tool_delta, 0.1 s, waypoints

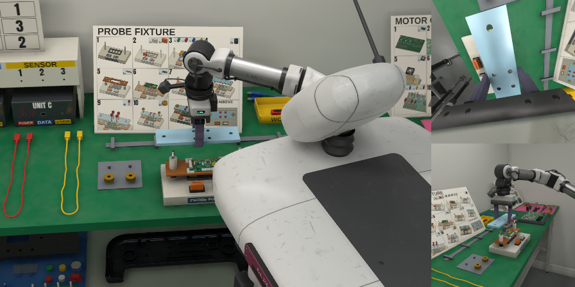R -12 1063 1471, 0 100 0, -12 0 99, 57. Camera 1205, 2 60 80, 100 -3 0

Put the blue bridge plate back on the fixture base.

R482482509500500499490
